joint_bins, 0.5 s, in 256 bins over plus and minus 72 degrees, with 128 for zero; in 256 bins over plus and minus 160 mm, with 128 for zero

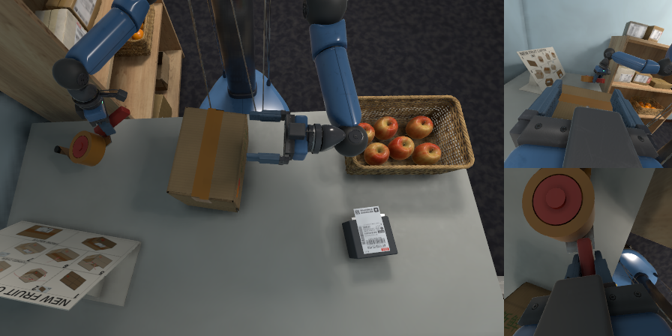R joints 28 -1 97 -1 -85 40, 427 -401 122, 16 -10 -98, -92 -39 -11, 26. L joints 8 28 53 88 -103 -99, 566 68 319, -9 -100 0, -100 9 0, 94. Torso joints 824. Base. Camera 820 75 879, -30 -2 -95, 3 100 -3

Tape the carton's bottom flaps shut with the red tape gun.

134 146 88 113 159 119 1 128 128 128 128 128 128 255 128 128 128 128
